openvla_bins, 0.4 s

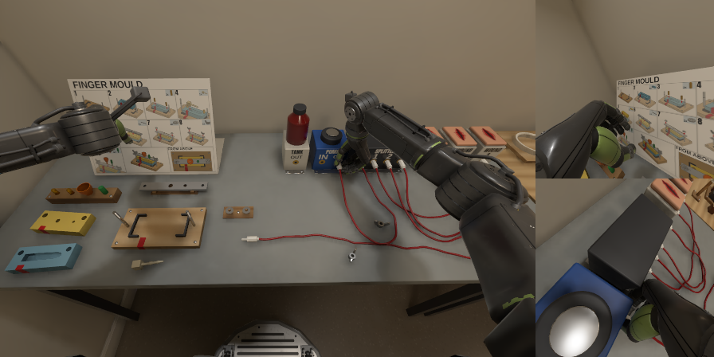R 239 -50 733, -45 55 71, 89 28 35, 8, tips 12 37 123, 20 60 126, 3 60 127, -13 54 123, -28 52 110. L -365 -110 555, -8 22 97, 75 65 -9, 25, tips 15 -27 125, 21 -66 125, 4 -67 125, -12 -67 122, -28 -69 109. Base. Head 0 50. Camera 576, 0 -64 -76

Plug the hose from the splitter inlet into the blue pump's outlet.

127 123 131 122 135 136 0 128 129 128 128 128 128 128 127 127 129 122 125 128 127 128 128 129 127 128 128 128 65 128 128 128 128 128 128 128 128 128 128 128 128 128 128 128 128 128 128 128 128
